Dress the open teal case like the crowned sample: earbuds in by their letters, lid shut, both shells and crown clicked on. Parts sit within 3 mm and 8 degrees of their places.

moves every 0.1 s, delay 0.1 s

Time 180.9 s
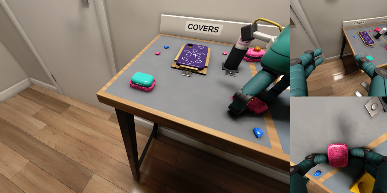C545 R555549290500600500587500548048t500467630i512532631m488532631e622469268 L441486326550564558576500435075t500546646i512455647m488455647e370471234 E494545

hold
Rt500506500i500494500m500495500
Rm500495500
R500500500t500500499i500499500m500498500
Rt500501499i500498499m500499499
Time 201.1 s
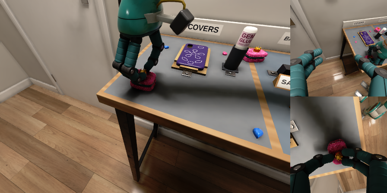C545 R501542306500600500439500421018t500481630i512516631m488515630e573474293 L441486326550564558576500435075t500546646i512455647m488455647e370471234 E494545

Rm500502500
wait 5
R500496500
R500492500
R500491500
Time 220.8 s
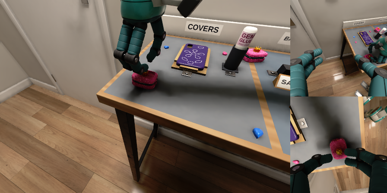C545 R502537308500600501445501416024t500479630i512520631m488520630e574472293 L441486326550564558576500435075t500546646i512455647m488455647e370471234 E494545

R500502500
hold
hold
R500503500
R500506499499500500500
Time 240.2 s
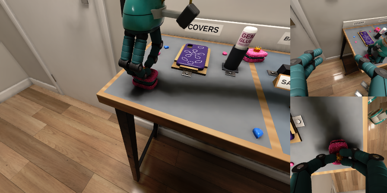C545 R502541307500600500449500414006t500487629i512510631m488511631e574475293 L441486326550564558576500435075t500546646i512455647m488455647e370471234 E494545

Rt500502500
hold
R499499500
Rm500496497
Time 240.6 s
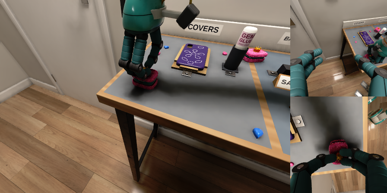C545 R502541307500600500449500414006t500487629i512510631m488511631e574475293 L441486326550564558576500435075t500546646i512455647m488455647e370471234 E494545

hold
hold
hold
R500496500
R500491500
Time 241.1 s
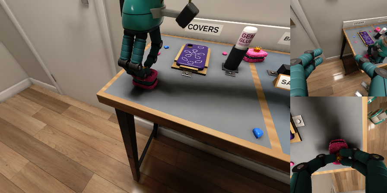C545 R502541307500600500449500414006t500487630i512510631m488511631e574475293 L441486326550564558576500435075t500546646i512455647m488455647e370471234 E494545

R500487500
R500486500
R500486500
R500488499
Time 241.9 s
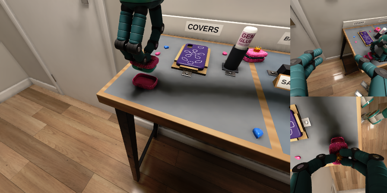C545 R502532307500600500449500414006t500487630i512510631m488511631e574470293 L441486326550564558576500435075t500546646i512455647m488455647e370471234 E494545

hold
R500500500500493500500
R500500500500484500500
R500500500500474500500
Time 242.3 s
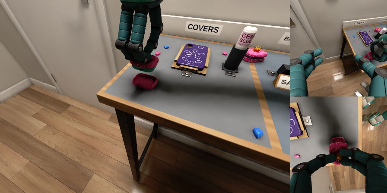C545 R502532307500600500456500410006t500487630i512510631m488511631e574470293 L441486326550564558576500435075t500546646i512455647m488455647e370471234 E494545

R500500500501466500500
R500499500501458500500
R500499500500452500500
R500500500500448500500
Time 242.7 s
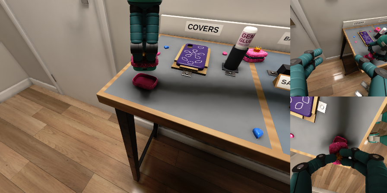C545 R502532307500600500508500400006t500487630i512510631m488511631e574469293 L441486326550564558576500435075t500546646i512455647m488455647e370471234 E494545

R501500500500445500500
R500500500501445500500e500493500
R500500500501444500500
R500500500500445500500
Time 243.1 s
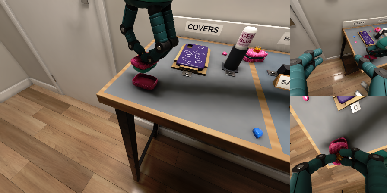C545 R502532307500600500578500437006t500487630i512510631m488511631e575468293 L441486326550564558576500435075t500546646i512455647m488455647e370471234 E494545

R500500500500445499500
R500500500501445500500
R500500500500445500500
R501500500500446500500
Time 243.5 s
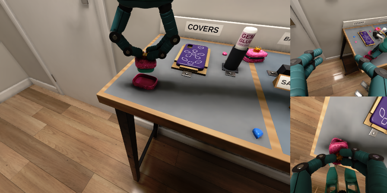C545 R502532307500600500599500513006t500487630i512510631m488511631e574466293 L441486326550564558576500435075t500546646i512455647m488455647e370471234 E494545

R500499500500449500500
R500500500501456500500
R500500500501463500500
R500500500500474500500
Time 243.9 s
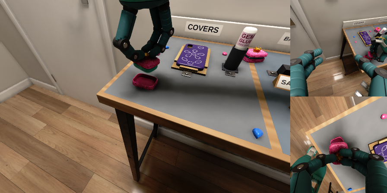C545 R502533307500600500567500574006t500487630i512510631m488511631e574466293 L441486326550564558576500435075t500546646i512455647m488455647e370471234 E494545

R500500500500484500500
R500500500500492500500
hold
hold
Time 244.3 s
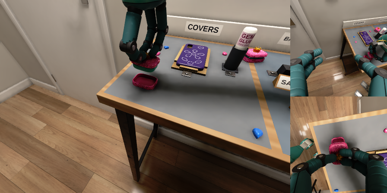C545 R502533307500600500549500587006t500487630i512510631m488511631e575466293 L441486326550564558576500435075t500546646i512455647m488455647e370471234 E494545

R500503500
R499507499
R499511499500499499500
R499512499
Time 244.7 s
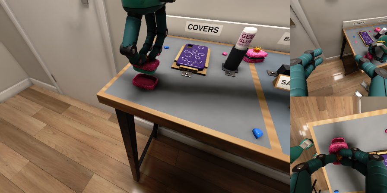C545 R502534307500600500549500587006t500487630i512510631m488511631e574466293 L441486326550564558576500435075t500546646i512455647m488455647e370471234 E494545

R500511500500500500500
R500509500
R500507500
R500506500
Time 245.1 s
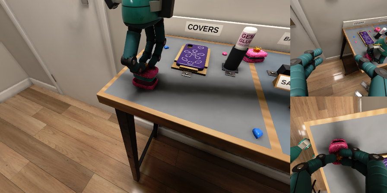C545 R502539307500600500549500587006t500487630i512510631m488511631e574469293 L441486326550564558576500435075t500546646i512455647m488455647e370471234 E494545

R500505500
R500505500
R500504500
R500504500
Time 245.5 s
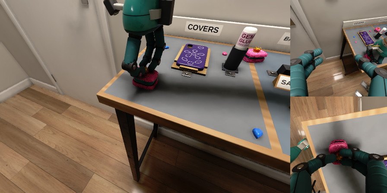C545 R502541307500600500549500587006t500487630i512510631m488511631e573470293 L441486326550564558576500435075t500546646i512455647m488455647e370471234 E494545

R500503500
R500502500
hold
hold
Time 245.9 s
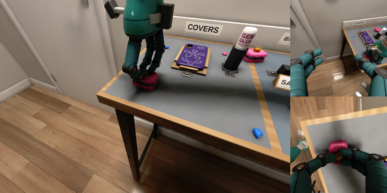C545 R502542307500600500549500587006t500487630i512510631m488511631e573471293 L441486326550564558576500435075t500546646i512455647m488455647e370471234 E494545

hold
Rt500501500i500499500m500499499
Rt500499500i500501500m500501500
Rt500498500i500502500m500502500
Rt500496500i500504500m500504500
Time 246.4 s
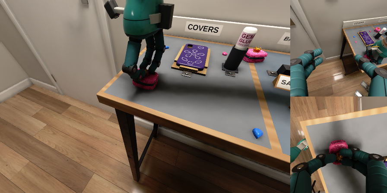C545 R502542307500600500549500587008t500486630i512511631m488512631e573471293 L441486326550564558576500435075t500546646i512455647m488455647e370471234 E494545

Rt500495500i500505500m500505500
Ri500506500m500505500
Rt500497500i500505500
hold
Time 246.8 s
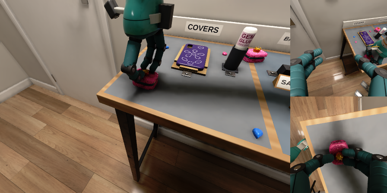C545 R502542307500600500549500587018t500482630i512516631m488517631e573471293 L441486326550564558576500435075t500546646i512455647m488455647e370471234 E494545

hold
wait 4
R500497500
R500493500
R500490500
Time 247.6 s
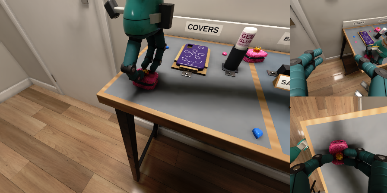C545 R502542307500600500549500587021t500480630i512518631m488518631e573471293 L441486326550564558576500435075t500546646i512455647m488455647e370471234 E494545

R500490500t500506500i500495500m500495500
R500494500
R501498500t500506500i500495500m500495500
Rt500504500i500495500m500494500
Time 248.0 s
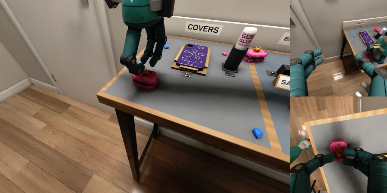C545 R502538307500600500549500587013t500484630i512515631m488515631e574469293 L441486326550564558576500435075t500546646i512455647m488455647e370471234 E494545

R500501500i500495500m500494500
R500503500t500503500i500495500m500494500
R500504500t500504500i500495500m500494500
Rt500504500i500495500
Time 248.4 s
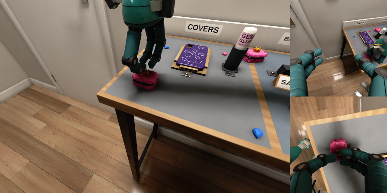C545 R502539307500600500549500587003t500489630i512510631m488508631e574469293 L440486326550564558576500435075t500546646i512455647m488455647e370471234 E494545

Rt500504499m500497499
Rt500501499i500499499
Rt500503498i500497498m500497498
R500501500
R500503500
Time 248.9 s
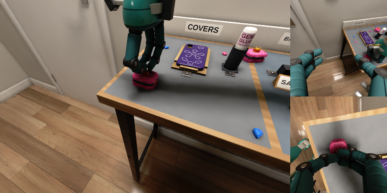C545 R502539307500600500549500587000t500493629i512505630m488504630e574469293 L441486326550564558576500435075t500546646i512455647m488455647e370471234 E494545

R500506500t500500499i500499500m500499500
R501507500
R501508500t500501500m500499500
R501511499500500500500t500502500i500499500m500499500
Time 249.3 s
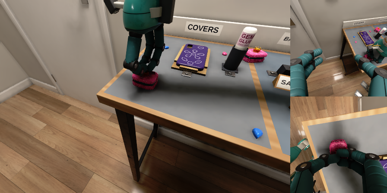C545 R502540307500600500549500587000t500493628i512503629m488503629e574470293 L441486326550564558576500435075t500546646i512455647m488455647e370471234 E494545

R501513499
R502514500
R502515500
R503517500
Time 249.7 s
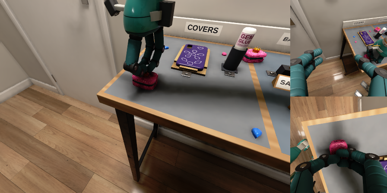C545 R502541307499600501549500587000t500494626i512503629m488503627e574471293 L441487326550564558576500435075t500546646i512455647m488455647e370471234 E494545

hold
R503517500
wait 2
R502513500
R502508500
R501503500
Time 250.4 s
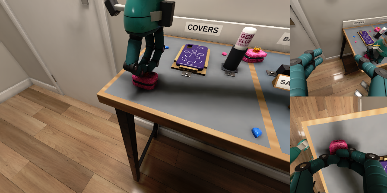C545 R502541308500600500549500587000t500493626i512503629m488503627e574471294 L440487326550565558576499435075t500546646i512455647m488455647e370471235 E494545

R501498500
R501495500
R500492500
R499493500t500497500i500503500m500503500
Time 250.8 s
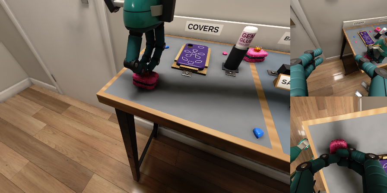C545 R502539307500600500549500587000t500494628i512503630m488503630e574470293 L441486326550564558576500435075t500546646i512455647m488455647e370471234 E494545

Rt500491501i500510501m500510501
R500500500t500486502i500515501m500515501
Rt500489501
Rm500508500
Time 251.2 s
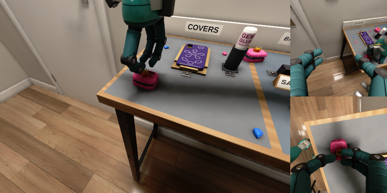C545 R502538307500600500549500587013t500484630i512514631m488514631e574469293 L441486326550564558576500435075t500546646i512455647m488455647e370471234 E494545

hold
hold
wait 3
R500503500
R501506500
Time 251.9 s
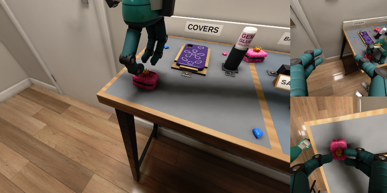C545 R502538307500600500549500587022t500480630i512519631m488519631e574469293 L441486326550564558576500435075t500546646i512455647m488455647e370471234 E494545

R501507500
R501507500
R500507500
R500506500
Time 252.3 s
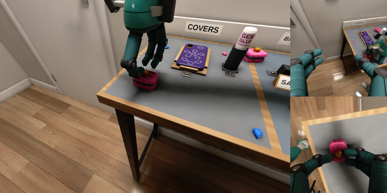C545 R502540307500600500549500587022t500480630i512519631m488519631e574470293 L441486326550564558576500435075t500546646i512455647m488455647e370471234 E494545

R500505500
R500504500
hold
hold
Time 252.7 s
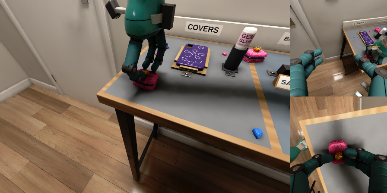C545 R502543307500600500549500587022t500480630i512519631m488519631e574471293 L441486326550564558576500435075t500546646i512455647m488455647e370471234 E494545

Rt500506500i500495500m500496500
Rt500507500m500495500
Ri500494500m500495500
Rt500503500i500494500m500495500
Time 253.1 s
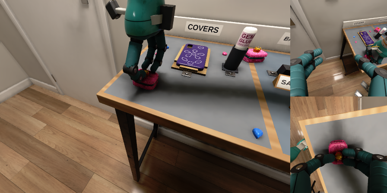C545 R502543307500600500549500587013t500485630i512515631m488516631e574471293 L441486326550564558576500435075t500546646i512455647m488455647e370471234 E494545

Rt500503500i500494500m500495500
Ri500494500m500495500
Rt500498499i500499499m500495500
Rt500500499i500498499m500499500
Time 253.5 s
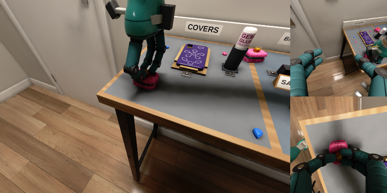C545 R502542307500600500549500587007t500487630i512510632m488511631e574471293 L441486326550564558576500435075t500546646i512455647m488455647e370471234 E494545

Rt500503498i500497498m500499499
Ri500498499
hold
Ri500497499
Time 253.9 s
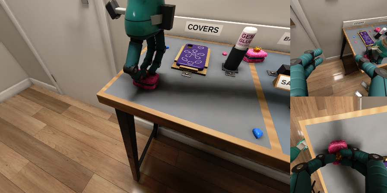C545 R502543307500600500549500587006t500487629i512510631m488510631e574471293 L441486326550564558576500435075t500546646i512455647m488455647e370471234 E494545

Rm500498499
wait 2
R500499500
R500496500
R500493500
R499490500
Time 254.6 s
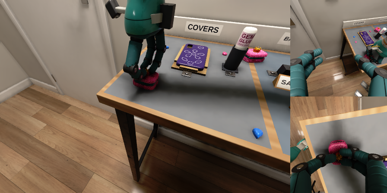C545 R502542307500600500549500587006t500487629i512510632m488511631e574471293 L441486326550564558576500435075t500546646i512455647m488455647e370471234 E494545

R499484500
R500479500
R501476499
R500474499
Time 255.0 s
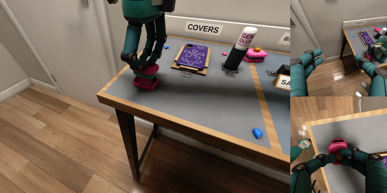C545 R502535307500600500549500587006t500487629i512510632m488511631e574467293 L441486326550564558576500435075t500546646i512455647m488455647e370471234 E494545

R500475500
R500478500
R500485500i500497498m500497498
R500490500i500496498
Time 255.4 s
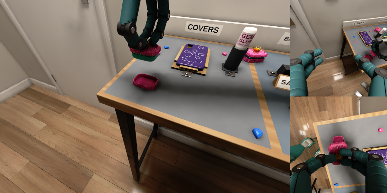C545 R502525307500600500549500587006t500487629i512510632m488511631e575462293 L440486326550564558576500435075t500546646i512455647m488455647e370471234 E494545

hold
hold
hold
R500504500t500502500i500497498
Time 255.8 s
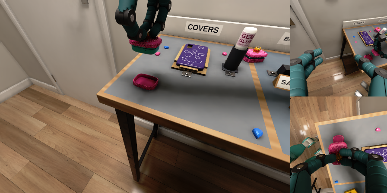C545 R502523307500600500549500587006t500487629i512510632m488510631e575460293 L441486326550564558576500435075t500546646i512455647m488455647e370471234 E494545

R500509500500501500500
R500512500500502500500
R500513501
R499514501500501501500
